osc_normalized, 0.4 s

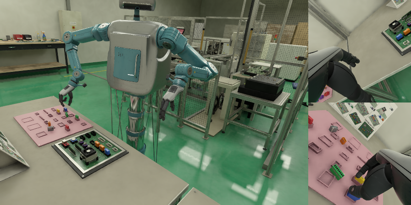R 282 -398 69, 5 -1 -100, 98 -21 5, 13, tips 15 27 124, 15 66 125, 6 43 74. L 256 376 229, 0 0 -100, -100 0 0, 96, tips 15 12 123, 21 -106 124, 4 -106 125. Base. Camera 1015 738 622, -80 -47 -38, -52 85 6

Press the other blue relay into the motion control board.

[-0.049, -0.162, -0.103, 0.000, 0.000, 0.000, 0.73, 0.000, 0.000, 0.000, 0.000, 0.000, 0.000, 0.000, 0.000, 0.000, 0.000, 0.000, 0.000, 0.000, 0.000, 0.000, -1.00, 0.000, 0.000, 0.000, 0.000, 0.000, 0.000, 0.000, 0.000, 0.000, 0.000, 0.000, 0.000]
